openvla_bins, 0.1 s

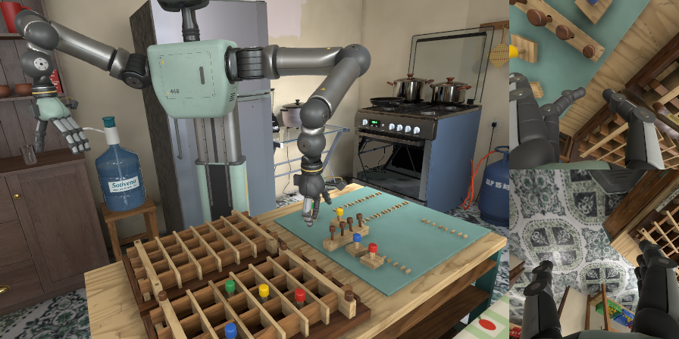R -576 -65 914, 6 95 32, 97 2 -24, 126, tips 0 -75 145, 23 74 147, 0 74 147, -23 74 147. L 171 143 919, 8 93 37, -48 36 -80, 25, tips 0 22 144, 23 -99 132, 0 -21 146, -23 -101 130. Base. Camera 542, -6 -95 -32

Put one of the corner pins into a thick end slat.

128 128 128 128 128 128 255 128 128 128 128 128 128 128 128 128 128 128 128 140 128 125 128 119 126 51 128 128 128 128 129 129 128 128 128 128 128 128 128 128 128
